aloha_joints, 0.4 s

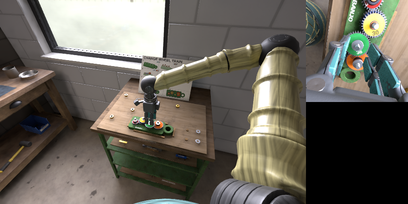R joints 123 59 46 124 96 69 13, 599 -293 101, 0 0 -100, 70 -71 0, 38. Torso joints 677. Base. Head -29 40. Camera 125 -42 676, 67 -38 -64, -49 -87 0
[2.155, 1.025, 0.796, 2.167, 1.673, 1.197, 0.229, 0.34, 0.677, 0.000, 0.000, 0.000, -0.513, 0.695]

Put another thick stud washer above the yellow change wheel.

[2.248, 1.197, 0.761, 2.268, 1.644, 1.298, 0.185, 0.34, 0.676, 0.000, 0.000, 0.000, -0.512, 0.694]
